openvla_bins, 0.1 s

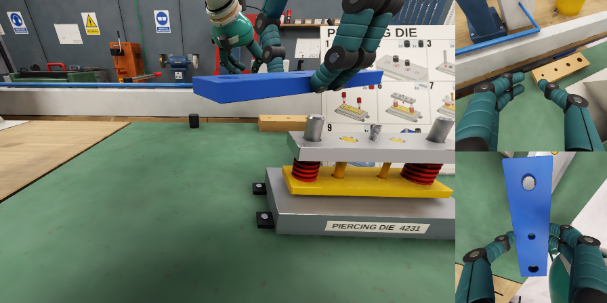R 70 -80 187, 0 90 43, 48 38 -79, 50, tips 0 -33 145, 12 34 146, -12 34 146. L 50 -214 495, 36 32 88, 87 22 -44, 21, tips 0 20 146, 12 -18 146, -12 -18 147. Base. Head 46 26. Camera 1053, 0 -90 -44

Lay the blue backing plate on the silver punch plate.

146 130 125 128 148 137 71 128 128 128 128 128 128 128 128 128 128 128 128 128 128 128 42 128 128 128 128 128 128 128 128 128 128 128 128 128 128
